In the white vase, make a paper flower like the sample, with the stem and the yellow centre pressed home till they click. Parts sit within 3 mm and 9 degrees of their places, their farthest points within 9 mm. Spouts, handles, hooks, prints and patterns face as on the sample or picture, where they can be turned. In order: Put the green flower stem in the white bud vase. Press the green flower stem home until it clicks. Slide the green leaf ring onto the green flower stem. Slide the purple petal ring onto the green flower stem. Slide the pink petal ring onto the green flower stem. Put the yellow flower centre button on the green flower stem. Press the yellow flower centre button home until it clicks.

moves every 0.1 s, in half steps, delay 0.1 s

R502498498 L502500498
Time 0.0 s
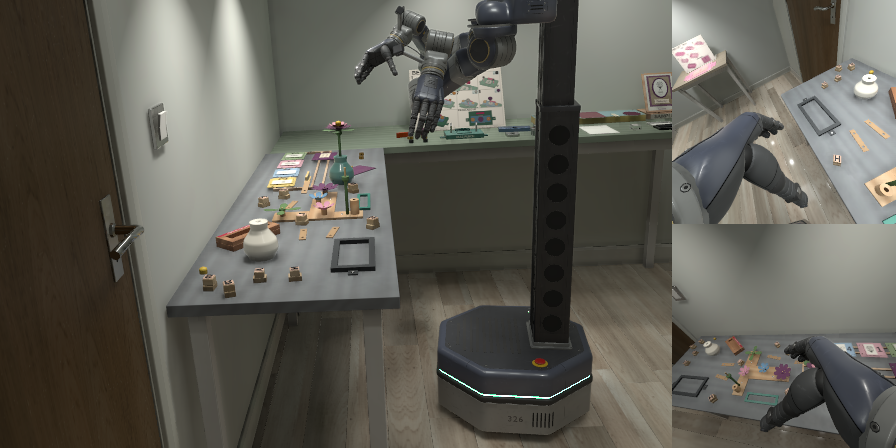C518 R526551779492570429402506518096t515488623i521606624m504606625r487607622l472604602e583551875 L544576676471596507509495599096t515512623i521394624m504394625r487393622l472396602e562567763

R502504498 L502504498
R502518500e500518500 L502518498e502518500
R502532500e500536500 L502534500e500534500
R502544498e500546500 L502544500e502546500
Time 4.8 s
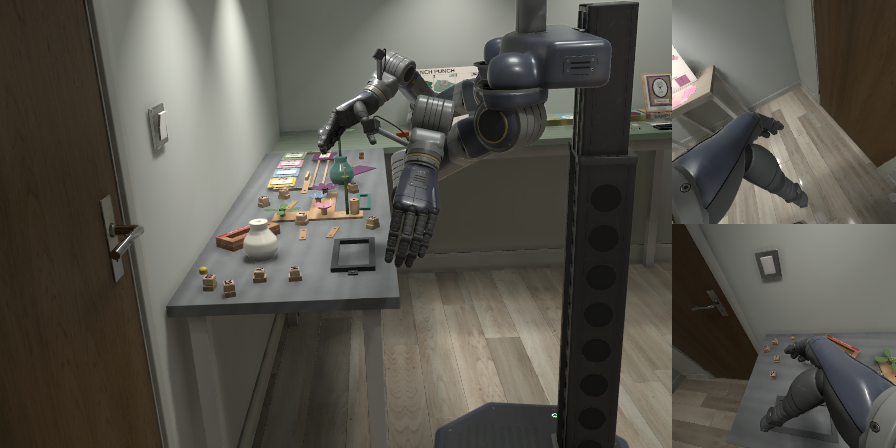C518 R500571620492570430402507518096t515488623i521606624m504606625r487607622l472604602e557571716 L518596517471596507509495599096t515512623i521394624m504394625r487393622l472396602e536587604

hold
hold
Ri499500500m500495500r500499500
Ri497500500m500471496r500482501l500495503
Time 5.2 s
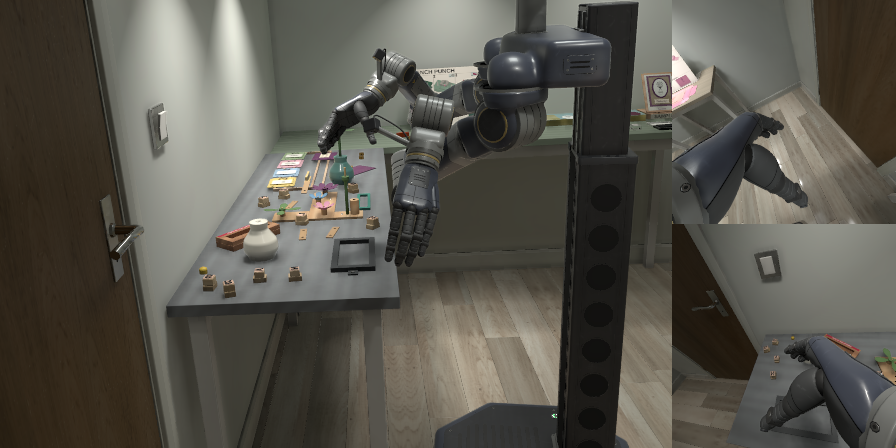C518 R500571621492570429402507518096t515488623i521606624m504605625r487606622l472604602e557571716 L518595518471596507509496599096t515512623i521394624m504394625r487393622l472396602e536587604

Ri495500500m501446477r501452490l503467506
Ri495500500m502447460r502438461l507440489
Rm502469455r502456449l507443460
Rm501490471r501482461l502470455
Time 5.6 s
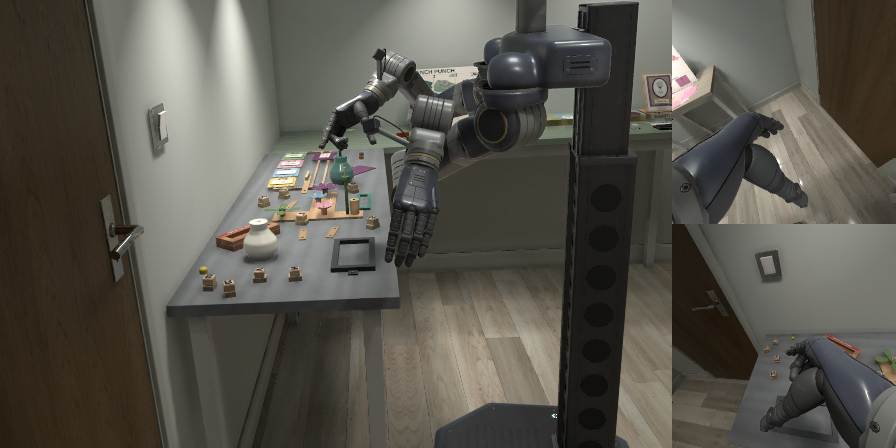C518 R500571621492570429402507518072t515488623i515605624m506545587r489542587l478544592e557571716 L518596517471596507509496599096t515512623i521394624m504394625r487393622l472396602e536587604

Rr501498480l500495471
Rl501501489
Rr500500495l501500495
Rr500500498l501500498
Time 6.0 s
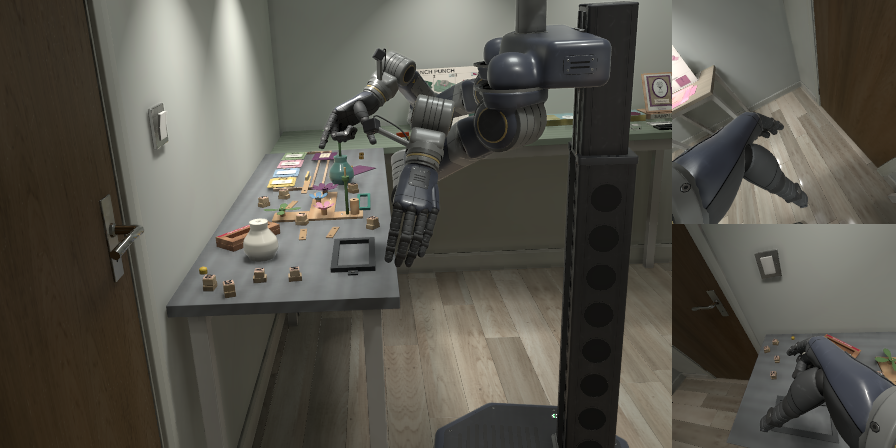C518 R500571621492570429402507518072t515488623i515605624m506544575r490540567l479539561e557571716 L518596517471596507509496599096t515512623i521394624m504394625r487393622l472396602e536587604

Rl500500499
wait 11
R492508521t500505502i500489502
R484516544500502500500t500512502i500483502
R481520564498508502500t500511501i500484501
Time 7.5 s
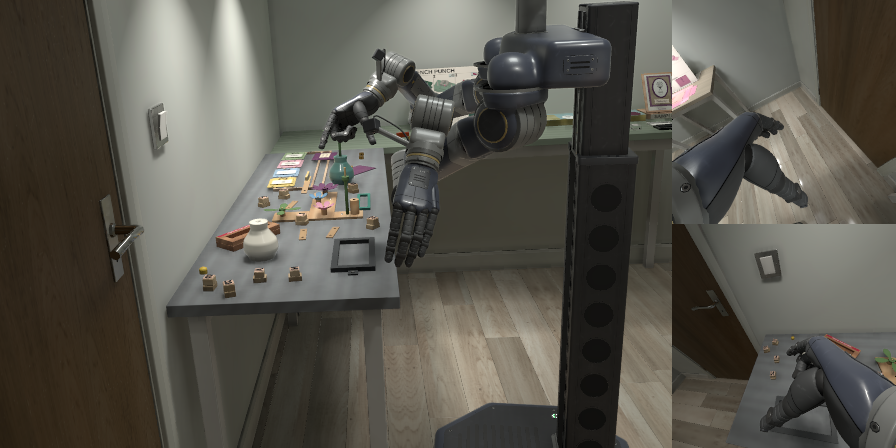C518 R499573624491570429402507519066t515490624i515599625m506544575r490540566l478539560e561574718 L518596517471596507509495599096t515512623i521394624m504394625r487393622l472396602e536587604

R483524578498512502500t500512500i500489500
R487526585496514504500t500509500i500489500
R492528589496516504500t500511500i500488500
R496528591496516504500t500511500i500489500
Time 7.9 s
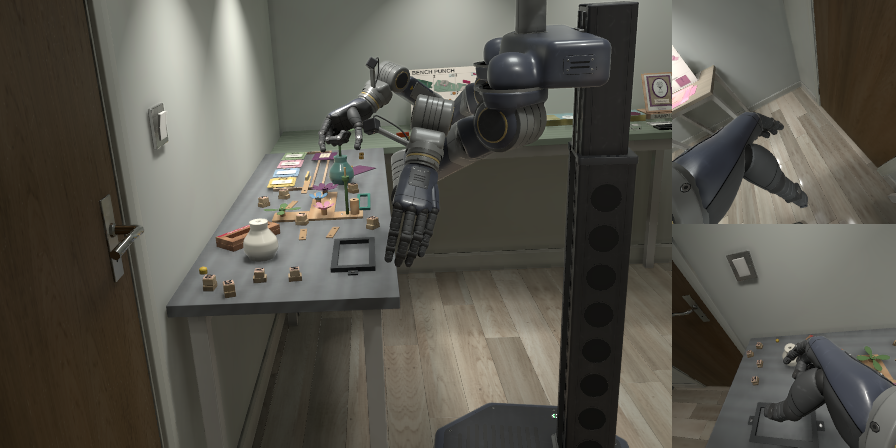C518 R495578642483568429404505527043t515505625i515582626m506544575r490540566l478539560e579583721 L518596517471596507509496599096t515512623i521394624m504394625r487393622l472396602e536587604

R500526592496518504500t500510500i500495500e577546489
R504526592496520504500t500510500i500496500
R506526590496522504500t500500499i500496500
R508526590496522504500t500508498i501486497m500500498r500500498l501500498
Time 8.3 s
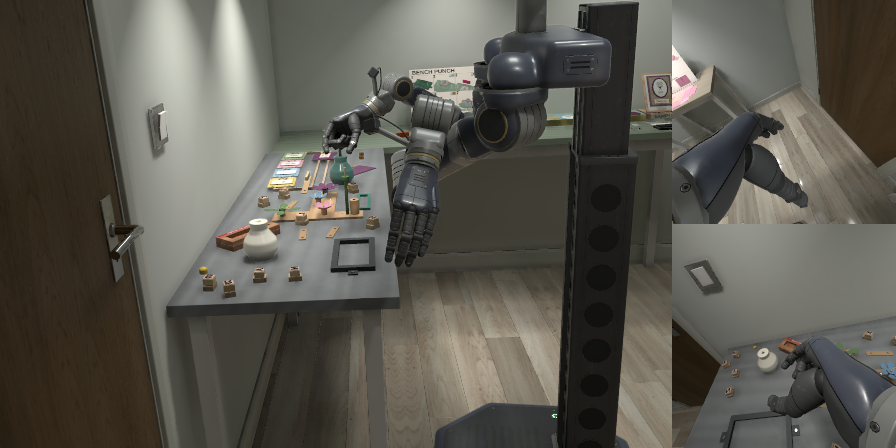C518 R494584663471565430409503541026t515517625i515574626m506544575r490540566l478539560e596592718 L518595517471596507509496599096t515512623i521394624m504394625r487393622l472396602e536587604

R510528591496520504500t500503500i500499500m500500499r500501500l500500499
R514528591496520504500t500510499i500493498m500500499r500500499l500500499
R516528589498520504500t500500501i499507501m500500501r500500501l500500501
R518530587498518504500
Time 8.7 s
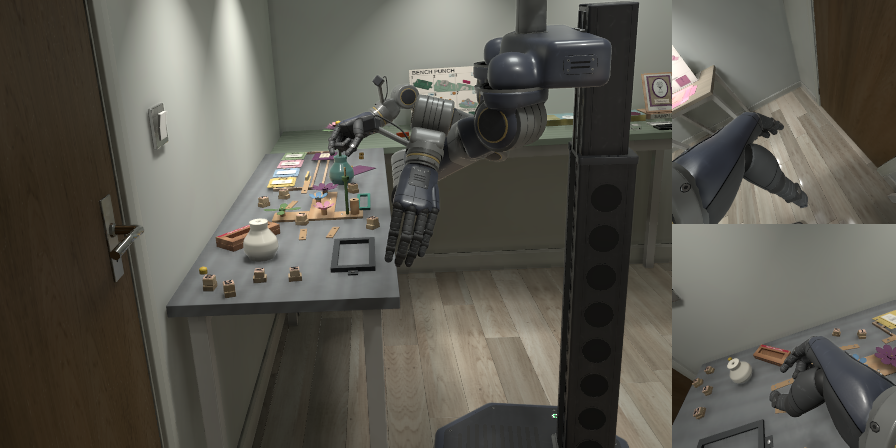C518 R496591684457562434416501555016t515524624i516566624m506544573r490540565l478539559e609599711 L518595517471596507509496599096t515512623i521394624m504394625r487393622l472396602e536587604

R520530587496516504500
R522534586496514504500t500499500e529524467
R523536584498512502500e521522470
R524542572500508502500e518516474
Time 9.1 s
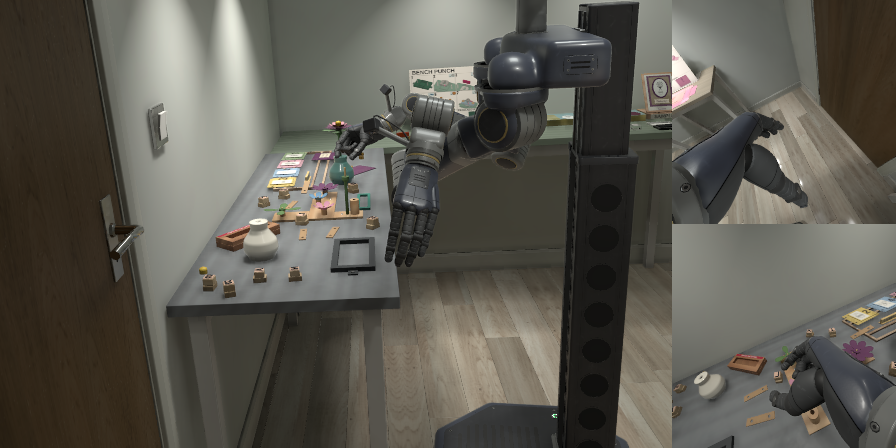C518 R500598704448558438423500564022t515521624i515573625m506544574r490540566l479539560e617604704 L518596517471596507509496599096t515512623i521394624m504394625r487393622l472396602e536587604

R527544554
R522542522500502500500
R515536493
R509520487
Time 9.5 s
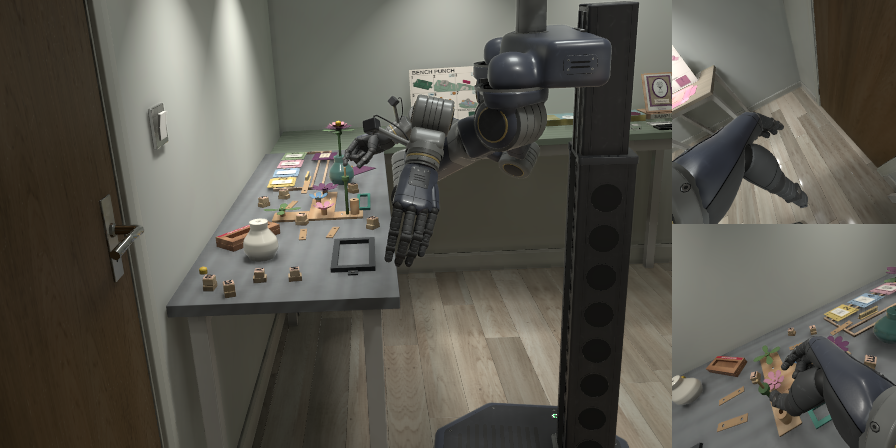C518 R504608713446558439425500567022t515521624i515573625m506544574r490540566l479539560e620608698 L518595518471596507509496599096t515512623i521394624m504394625r487393622l472396602e536587604

hold
R502498498
hold
hold
hold
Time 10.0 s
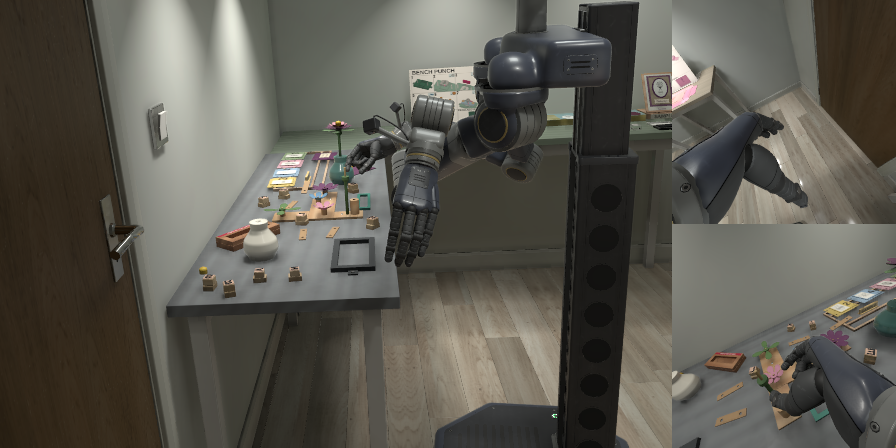C518 R505610712446558439425500567022t515521624i515573625m506544574r490540566l479539560e620608697 L518595517471596507509496599096t515512623i521394624m504394625r487393622l472396602e536587604

R502496496
R503496494
hold
hold
R493508491
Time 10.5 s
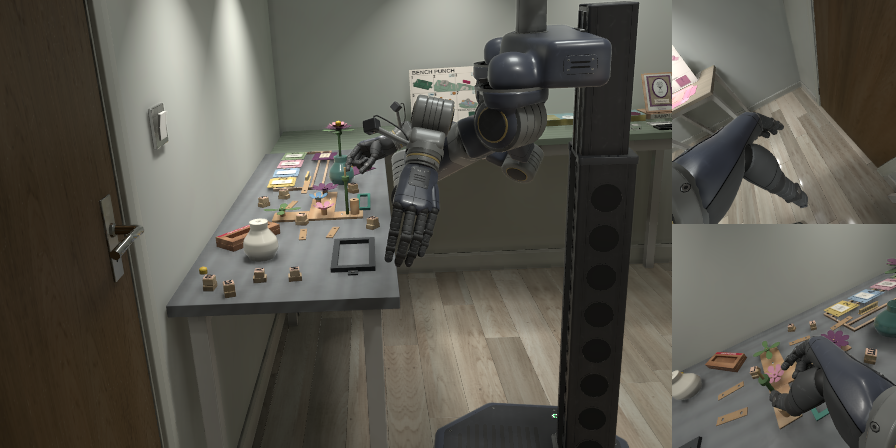C518 R505609712446558439425500567022t515521624i515573625m506544574r490540566l479539560e621608697 L518595517471596507509496599096t515512623i521394624m504394625r487393622l472396602e536587604

R484516481
R480514478
R482508477
R484502479
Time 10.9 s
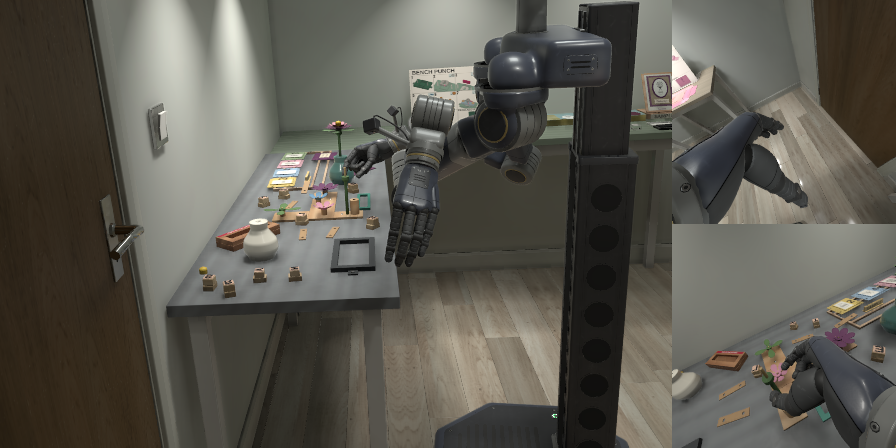C518 R502612708446558439425500567022t515521624i515573625m506544574r490540566l479539560e618610696 L518596517471596507509496599096t515512623i521394624m504394625r487393622l472396602e536587604

R486500481
R490498483
R493498489
R497498492
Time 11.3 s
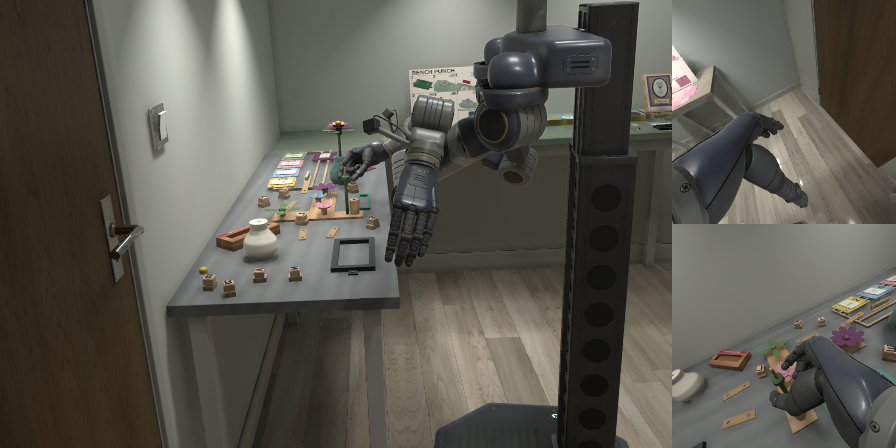C518 R499612705446558439425500567022t515521624i515573625m506544574r490540566l479539560e617610696 L518595517471596507509496599096t515512623i521394624m504394625r487393622l472396602e536587604

hold
R502498498
hold
Rt500504500i500496500
Rt500505500
Rt500505500i500495500
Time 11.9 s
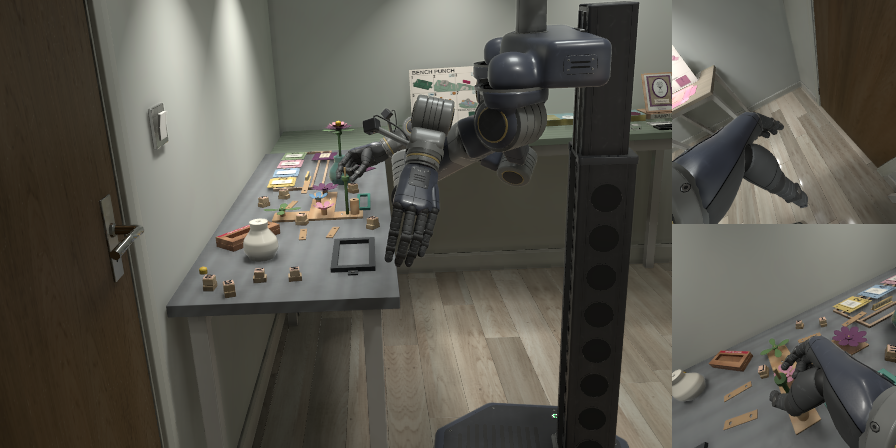C518 R498613705446558439425500567019t515523624i515571625m506544574r490540566l479539560e617610696 L518595517471596507509496599096t515512623i521394624m504394625r487393622l472396602e536587604

Rt500504500i500495500
Rt500504500i500495500
Rt500504500i500495500
Rt500504500i500495500
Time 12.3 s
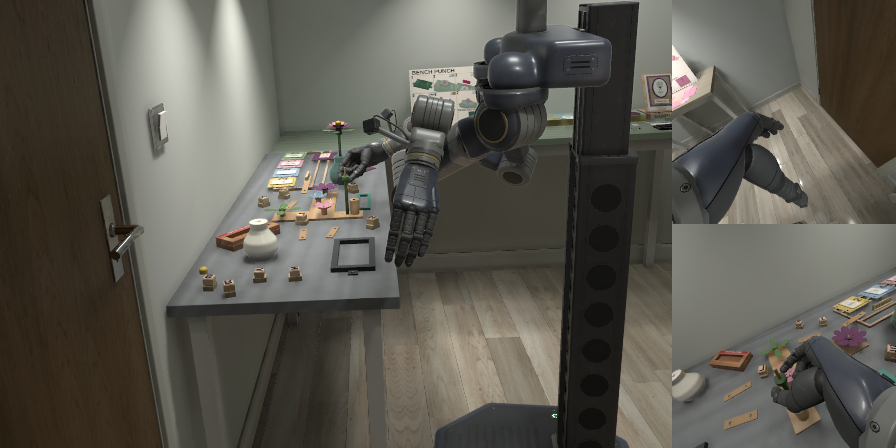C518 R498613705446558439425500567011t515528624i515565625m506544574r490540566l479539560e617610696 L518595517471596507509496599096t515512623i521394624m504394625r487393622l472396602e536587604

Rt500504500i500495500
Rt499500500i500499500
Rt500505498i501495498m500500499r500500499l500500499
Rt500510497i501490497m500500497r500500497l501500497
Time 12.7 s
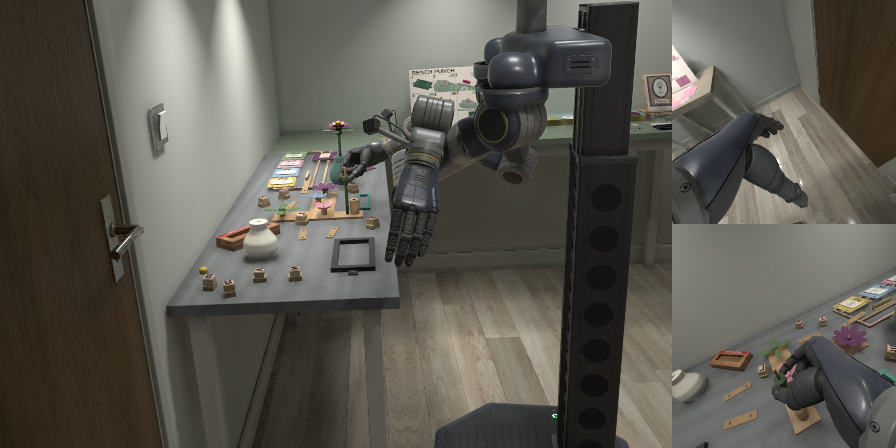C518 R498612705446558439425500567009t515530625i515563626m506544574r490540566l479539560e617610696 L518595517471596507509496599096t515512623i521394624m504394625r487393622l472396602e536587604

Rt501513496i501488496
Rm500500497r500500497l501501497
Ri502488496m500500497r500500497l501500497
Rm500500497l501500498
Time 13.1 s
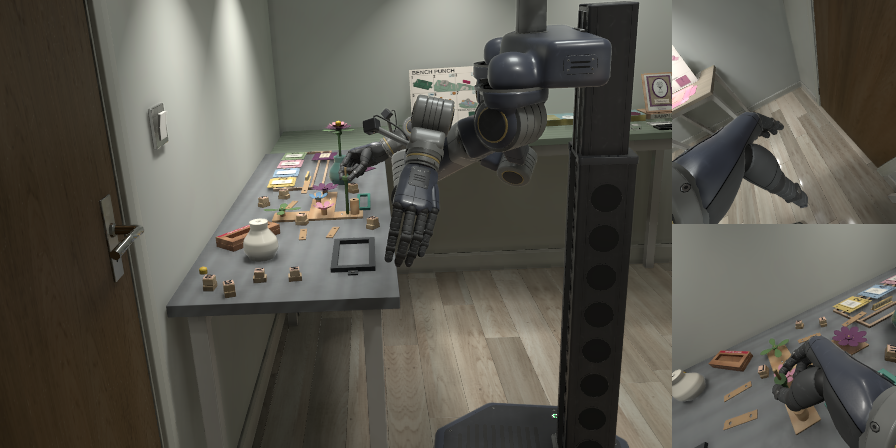C518 R498613705446558439425500567006t515531624i515561625m506544571r490540562l479539556e617610696 L518595517471596507509496599096t515512623i521394624m504394625r487393622l472396602e536587604

Rm500500497r500500497l500500498
hold
R502496498m500500497r500501497l500500498
R502480498
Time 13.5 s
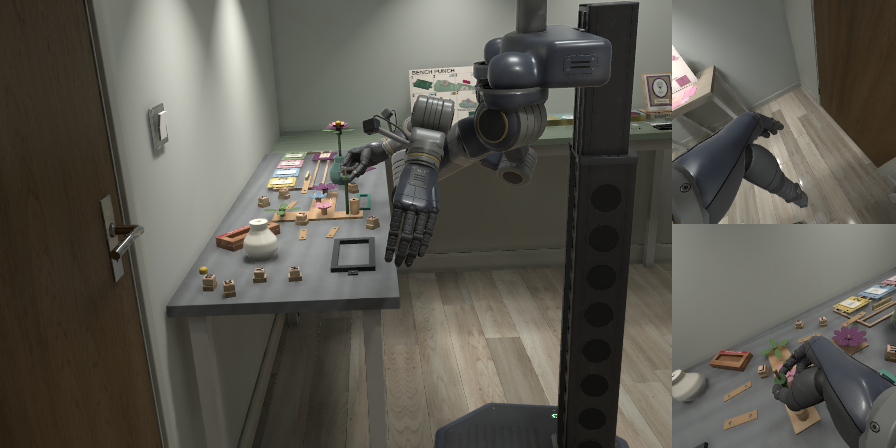C518 R498612705446558439425500567006t515531624i516561625m506544567r490540559l479539554e617610696 L518595517471596507509496599096t515512623i521394624m504394625r487393622l472396602e536587604

R502462498t502512497m500500497r500501498l500501498
R502442498
R497426494m500501497r499501499
R484422475
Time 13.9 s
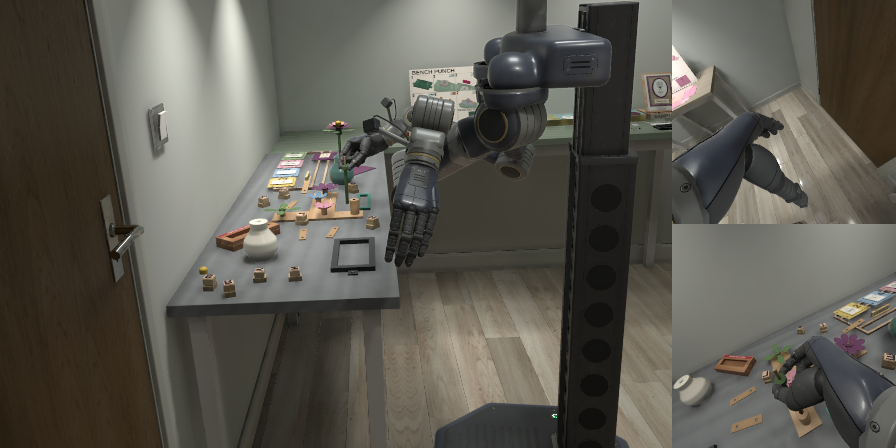C518 R498601704446558439426500567006t516531624i516561625m506544564r490541557l478540552e616605703 L518595517471596507509496599096t515512623i521394624m504394625r487393622l472396602e536587604

R468428453500504500500r500501499l500501499
R454442434500508500500e441480535
R445456422500508500500e424488527
R443466419498510502500
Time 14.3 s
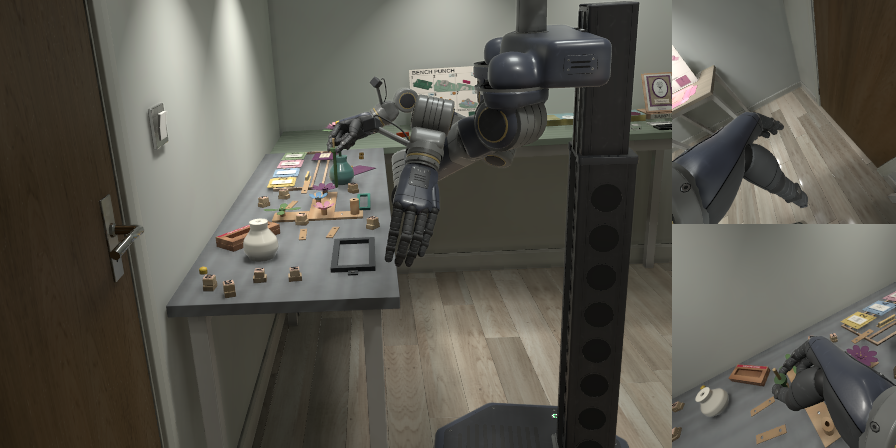C518 R488588691444559442428500570007t516531624i516561625m506545563r490542556l478541551e603599712 L518595517471596507509496599096t515512623i521394624m504394625r487393622l472396602e536587604

R443474417498512502500
R442476415498514500500
R440478415500514500500
R440484415500514500500
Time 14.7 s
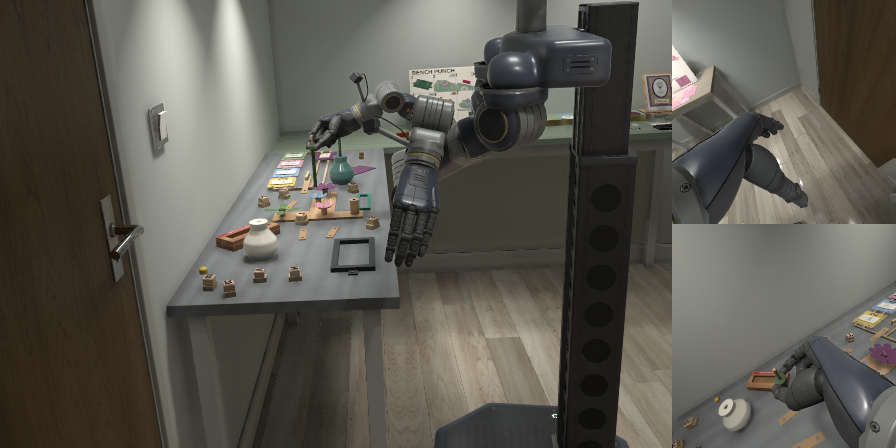C518 R475583673438558447435501576007t516531624i516561625m506545563r490542556l478541551e580596713 L518595517471596507509496599096t515512623i521394624m504394625r487393622l472396602e536587604

R440486415498512500500
R440490415498512502500
R440494413500512502500
R440498413500510500500e402456460
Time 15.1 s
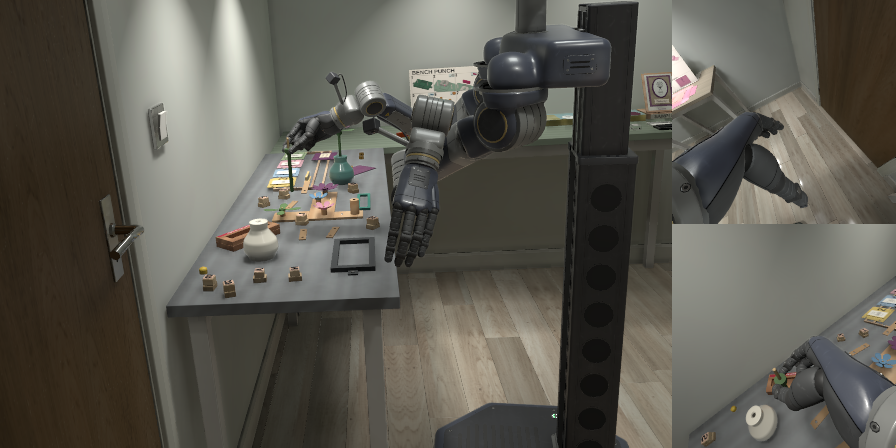C518 R460581655433558453443501582007t516531624i516561625m506545563r490542556l478541551e557591706 L518596517471596507509496599096t515512623i521394624m504394625r487393622l472396602e536587604

R440502415500508500500e411438464
R445508420e425438464
R452518428500502500500e438450461
R465526449e459464471
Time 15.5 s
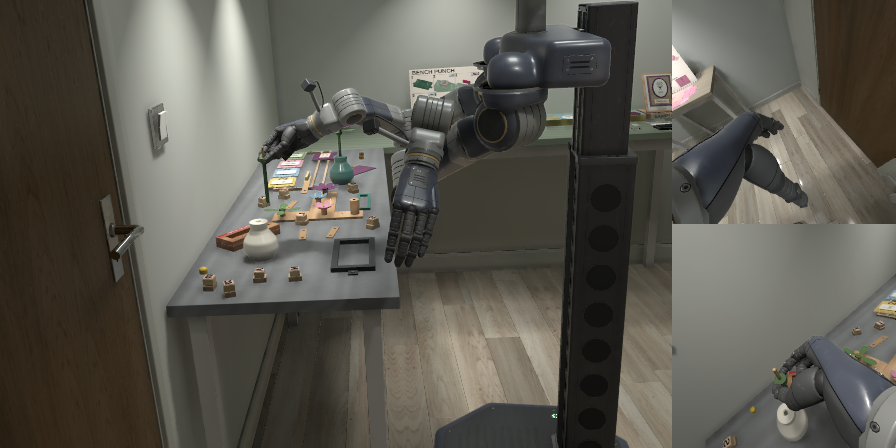C518 R447583637432558455446501584007t516531624i516561625m506545563r490542556l478541551e539578697 L518596517471596507509496599096t515512623i521394624m504394625r487393622l472396602e536587604

R479530470e479474486
R491520487e492486497
hold
hold
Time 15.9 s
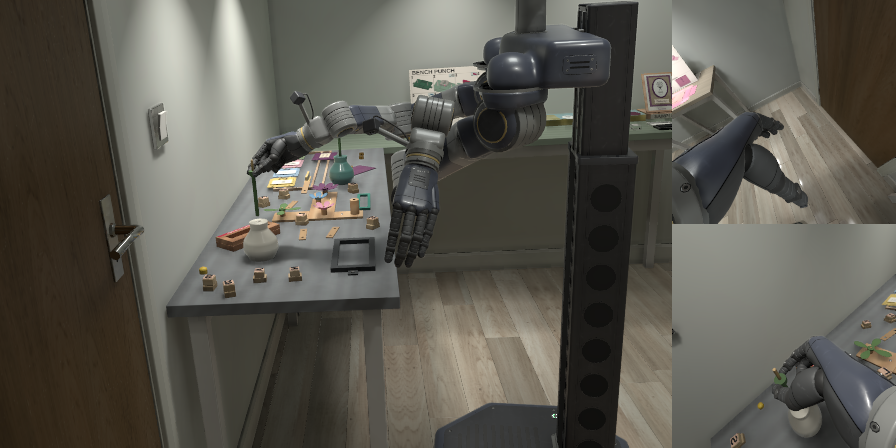C518 R444588633432558455446501584007t516531624i516561625m506545563r490542556l478541551e536575695 L518596517471596507509496599096t515512623i521394624m504394625r487393622l472396602e536587604

hold
hold
hold
R502500500
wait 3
R502510502e502498504
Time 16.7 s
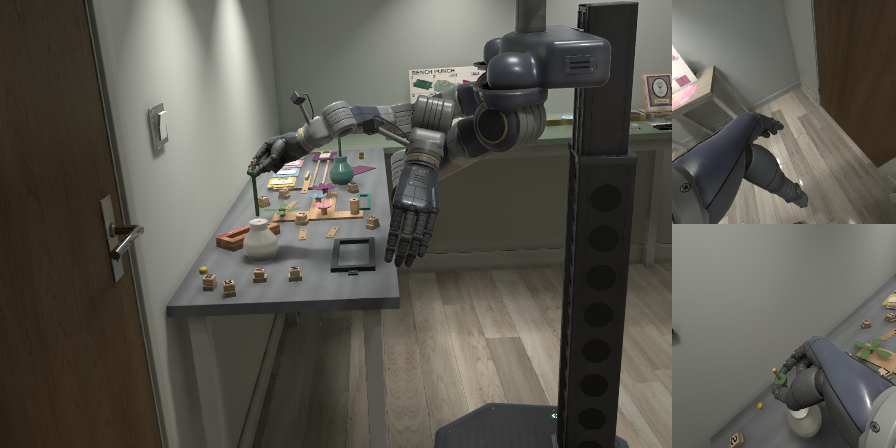C518 R444588633432558455446501584007t516531624i516561625m506545563r490542556l478541551e537575696 L518596517471596507509495599096t515512623i521394624m504394625r487393622l472396602e536587604

R502520504e503494508
R502514504e503496506
hold
hold
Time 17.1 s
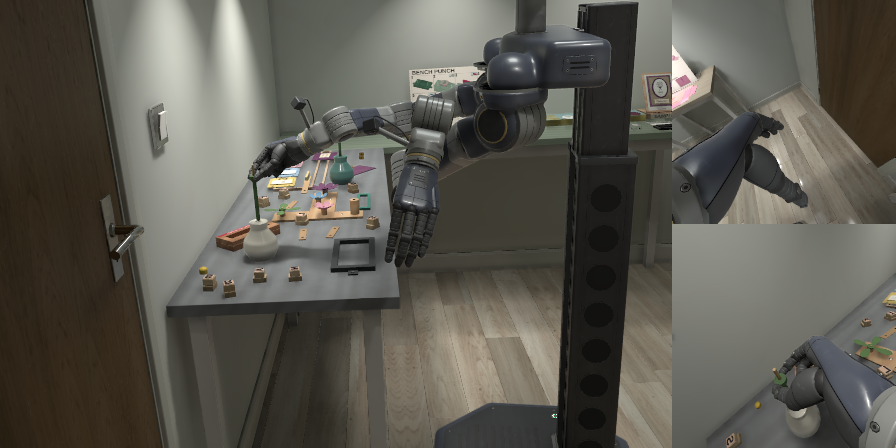C518 R444591634432558455446501584007t516531624i516561625m506545563r490542556l478541551e537574697 L518596517471596507509495599096t515512623i521394624m504394625r487393622l472396602e536587604

hold
R502498500
R502498502e498488504
R500502504e499482506
R502506502e498486504
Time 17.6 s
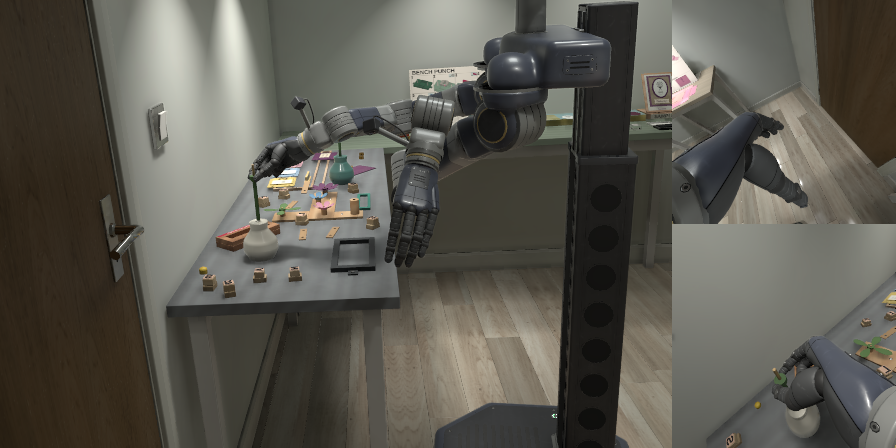C518 R444591634432558455446501584007t516531624i516561625m506545563r490542556l478541551e537572698 L518596517471596507509495599096t515512623i521394624m504394625r487393622l472396602e536587604

R502506502e498486504
R502508500e498486504
R502506500e498490502
Rt500513496r499501499e498494500
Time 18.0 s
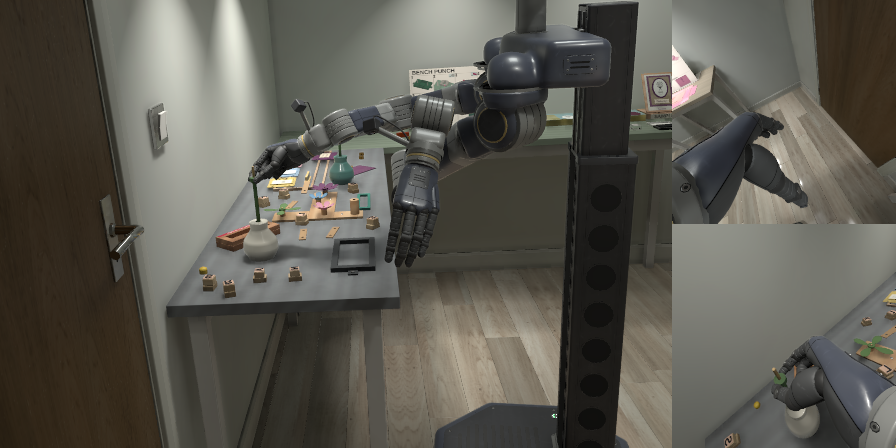C518 R444592634432557455446501584007t517531624i516561625m506545563r490542556l478541551e537569698 L518596517471596507509495599096t515512623i521394624m504394625r487393622l472396602e536587604

hold
hold
R502500500
R502494500e496484500
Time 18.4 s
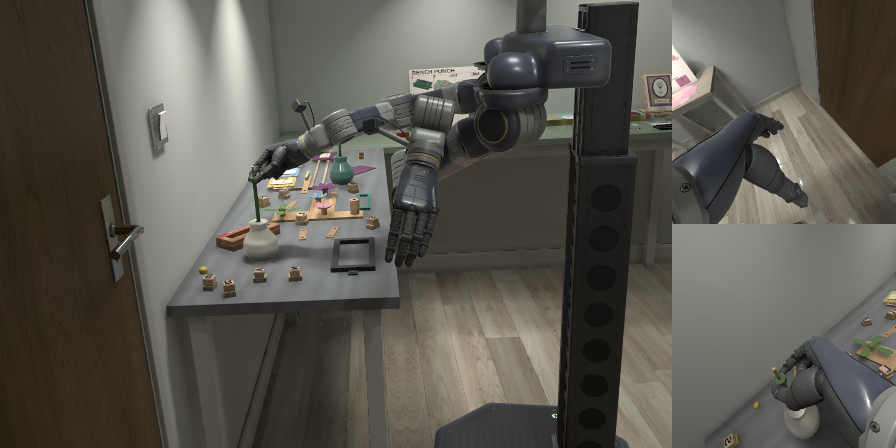C518 R444592635432558455446501584007t516531624i516561625m506545563r490543556l478541551e537568699 L518596517471596507509495599096t515512623i521394624m504394625r487393622l472396602e536587604

R502490498t499512496e494474501
R502486498e496476502
Re498484502
hold
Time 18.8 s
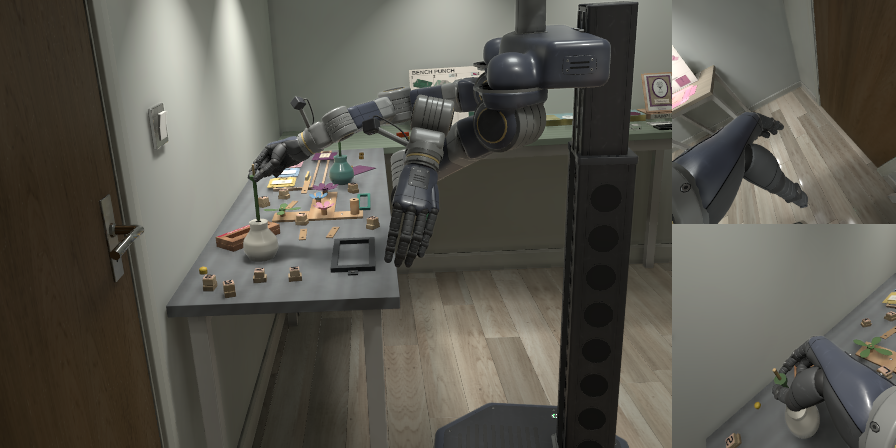C518 R444590634432558455446501584007t515531624i516561625m506545563r490543556l478541551e536563699 L518596517471596507509495599096t515512623i521394624m504394625r487393622l472396602e536587604

R502498500
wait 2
R501500492
R503500488e491488491
R503500490e494486495
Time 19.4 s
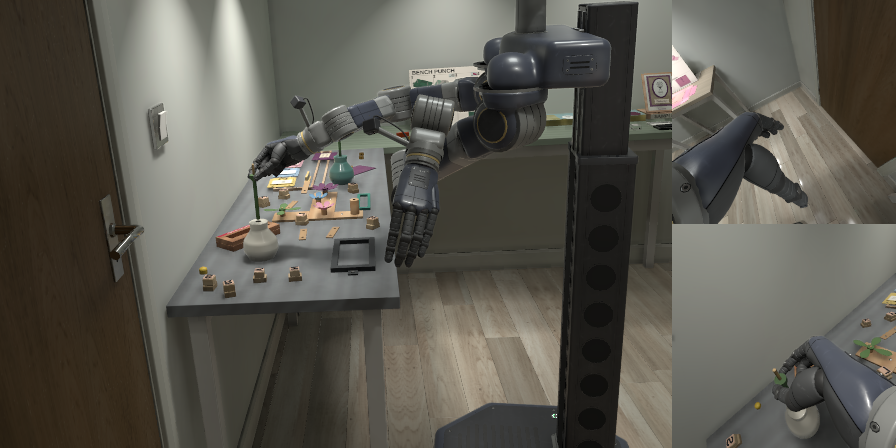C518 R444590633432558455446502584007t515531624i516561625m506545563r490543556l478541551e535562698 L518596517471596507509496599096t515512623i521394624m504394625r487393622l472396602e536587604

hold
hold
hold
R502498502
R502500504
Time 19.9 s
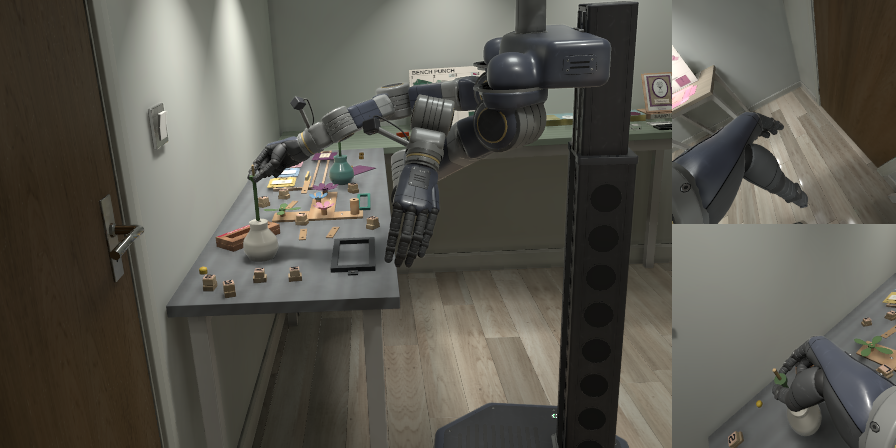C518 R444591633432558455446501584007t515531624i516561625m506545563r490543556l478541551e535561698 L518596517471596507509495599096t515512623i521394624m504394625r487393622l472396602e536587604

R502502504
R502506502
R502510500t502513497i502489497
R502510500
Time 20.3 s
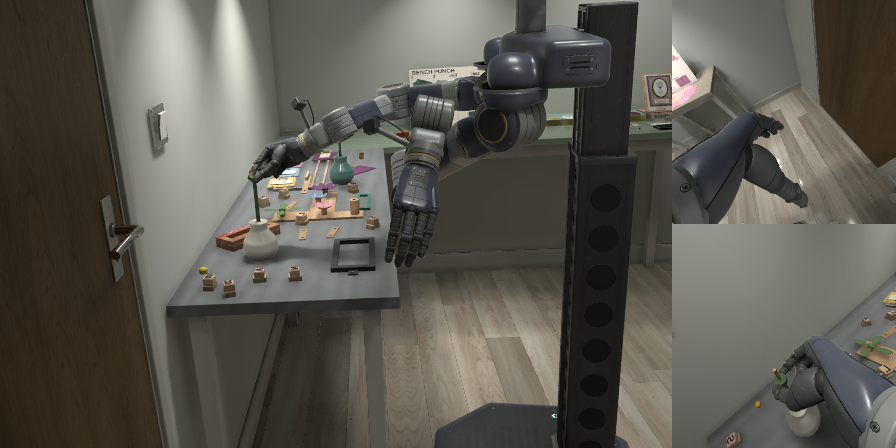C518 R444592634432558455446501584007t515531624i516561625m506545563r490543556l478541551e535562698 L518596517471596507509495599096t515512623i521394624m504394625r487393622l472396602e536587604

R502506498
hold
hold
hold
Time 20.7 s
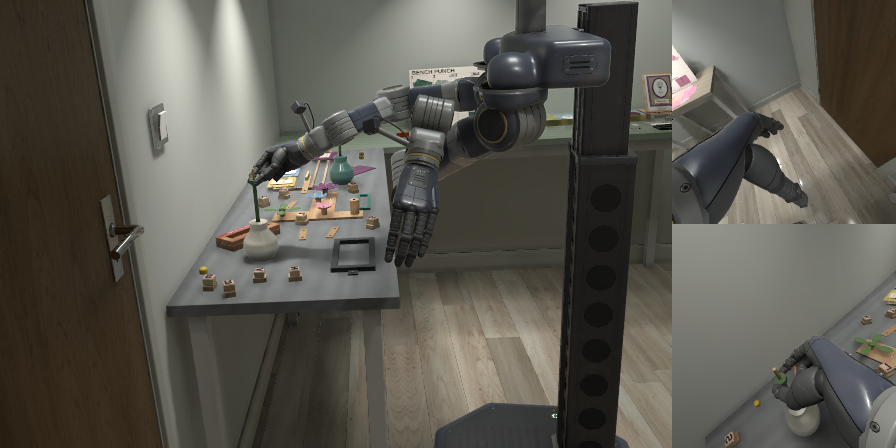C518 R444593633432558455446501584007t516532624i516562626m506545563r490543556l478541551e535563698 L518596517471596507509495599096t515512623i521394624m504394625r487393622l472396602e536587604

R502500500
R502504500e498494498
R502508500e498488500
R502508500e496488496
R502510500e498488500
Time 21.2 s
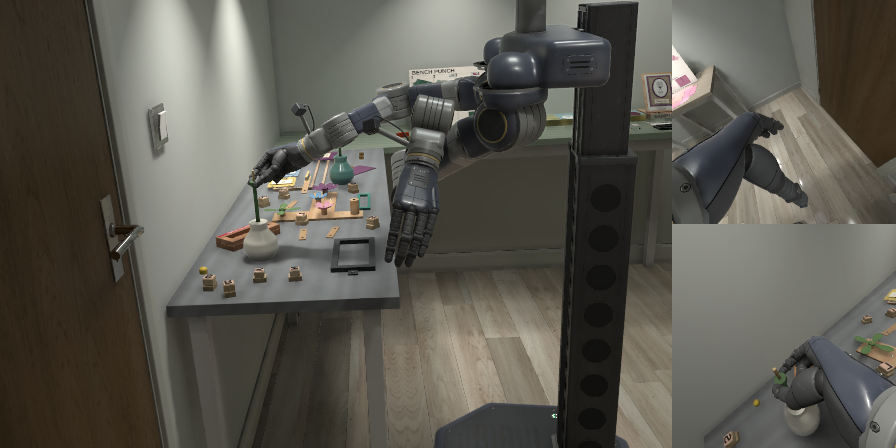C518 R444595633432558455446501584007t516532624i516562626m506545563r490543556l478541551e535561698 L518596517471596507509495599096t515512623i521394624m504394625r487393622l472396602e536587604

R502510500
R502508500
R502508500
R502506500
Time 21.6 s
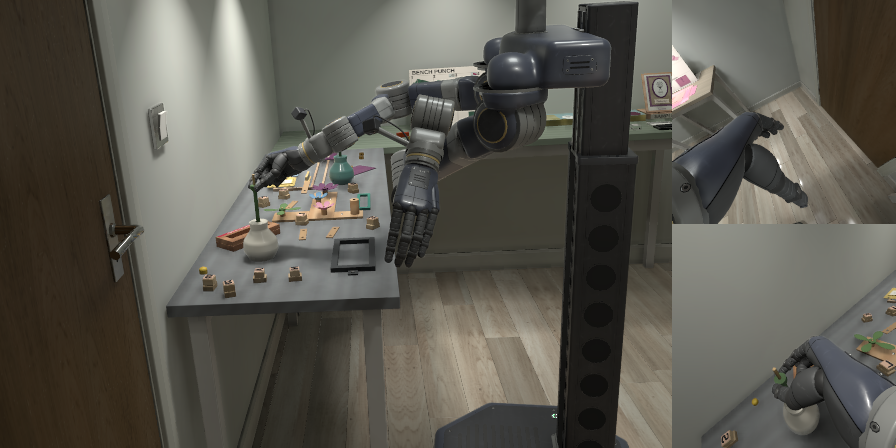C518 R444597634432558455446501584007t516532624i516562626m506545563r490543556l478541551e535561698 L518596517471596507509495599096t515512623i521394624m504394625r487393622l472396602e536587604

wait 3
Rt501506498i501493498
Rt501500500i500499500
Rt500498500i500502500
Rt500498500i500503500
Rt500497500i500504500
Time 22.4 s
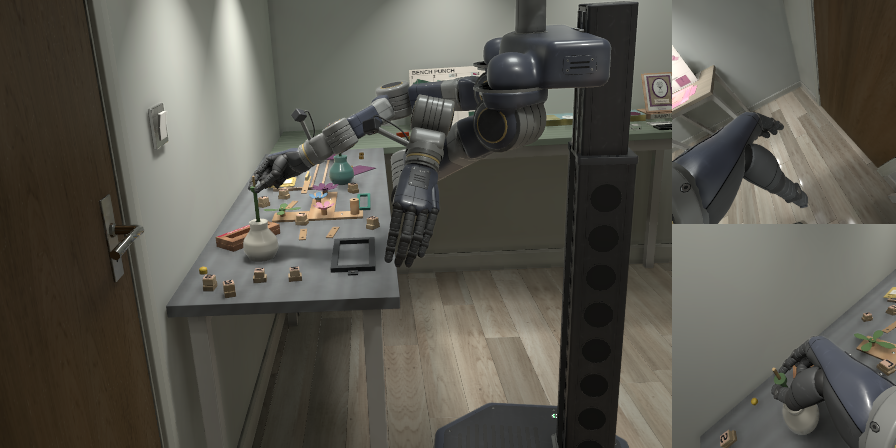C518 R444597634432558455446501584010t516530624i516564626m506545563r490543556l478541551e535561698 L518596517471596507509495599096t515512623i521394624m504394625r487393622l472396602e536587604

Rt500495500i500505500m500500502r500499502l500499501
Rt499496500i499504500m500499506r500498506l501497503
Rr500499504l501498505
Ri499500500m500500506r501498504
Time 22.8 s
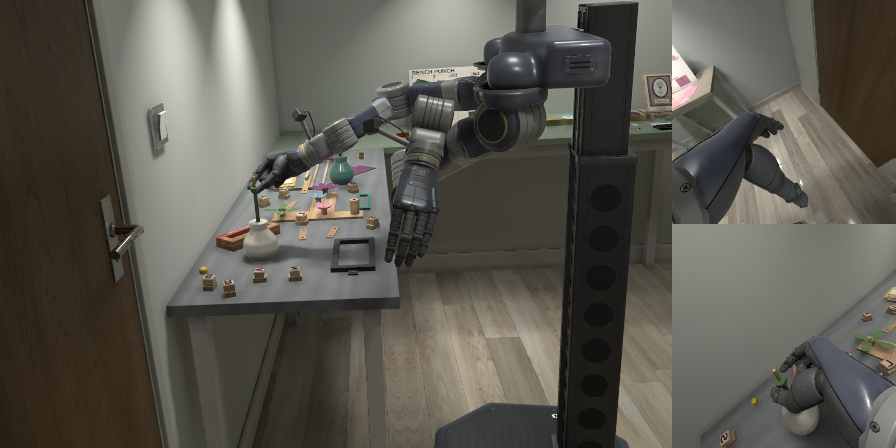C518 R444597634432558455446501584016t515525624i516569626m506544566r490541559l478539553e535561698 L518596517471596507509495599096t515512623i521394624m504394625r487393622l472396602e536587604

Rm500501504r500499505
R504492500m500501503l500500502
R506480499m500500502r500501503
R504478500m500500502r500500502l500500502
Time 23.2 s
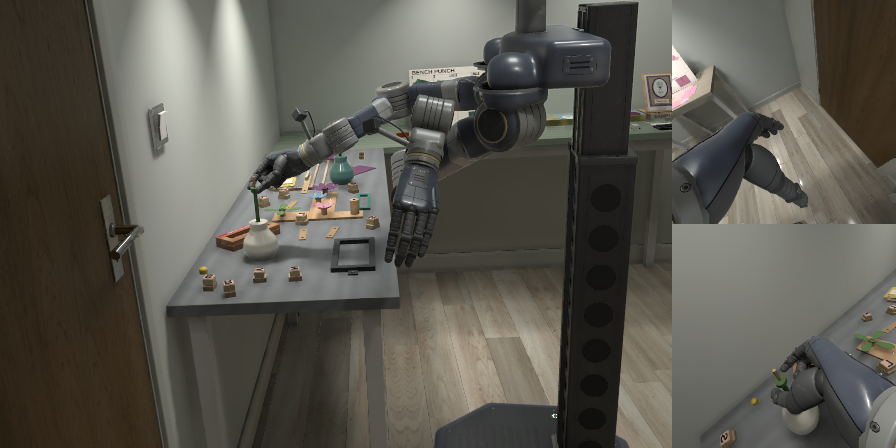C518 R444596634432558455446501584017t515525624i515569626m506545571r490540564l478539557e535560698 L518596517471596507509495599096t515512623i521394624m504394625r487393622l472396602e536587604

hold
R502496498m500500502r500500501l501500502
hold
Rm500499501
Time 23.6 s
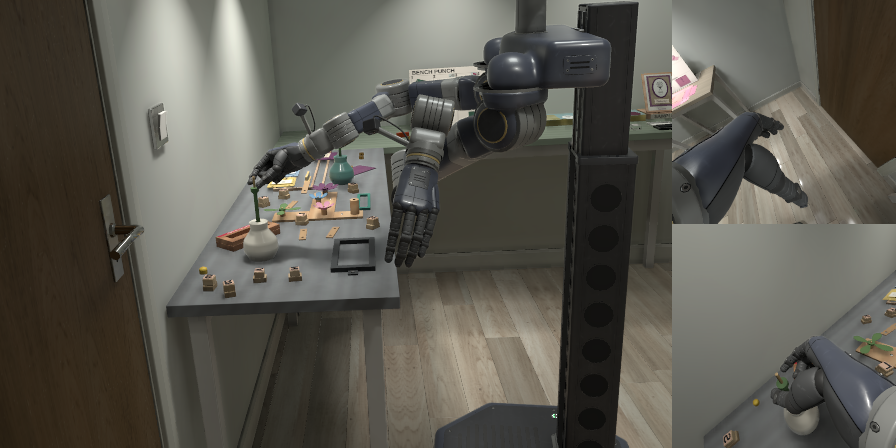C518 R445594633432558455446501584017t515525624i515569626m506544574r490540566l479539559e535559698 L518596517471596507509495599096t515512623i521394624m504394625r487393622l472396602e536587604

Rt500508500i501490500m500499501
Rt500503500i500495499
Rt501512497i502487496m500500498r500500498l500500499
Rt500504500i500495500m499500500r499500500l500500501
Ri500499501r500500501l500500501
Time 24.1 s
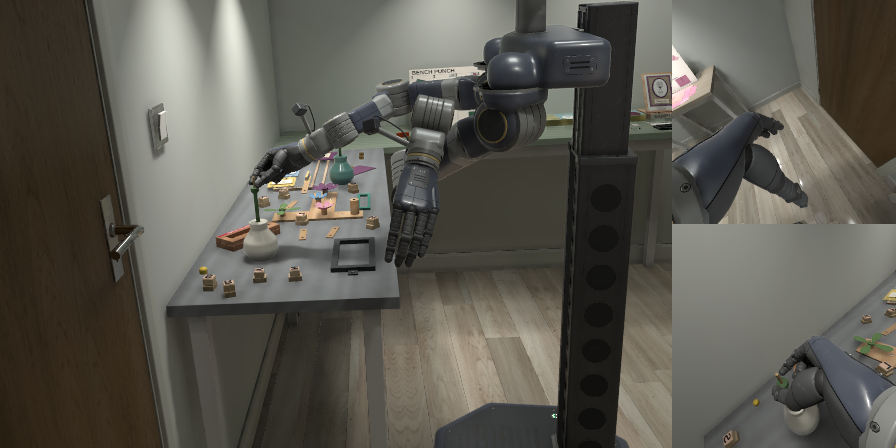C518 R445594633432558455446501584003t515533623i516558624m506544573r490540565l479539559e535559698 L518596517471596507509495599096t515512623i521394624m504394625r487393622l472396602e536587604

Ri499501502m500500501r500500501l500500501
Rt500501500
Rt501510497i502488496m500500499r500500498l500500499
Rt500503500i500499500m500500501r500500499l501500500
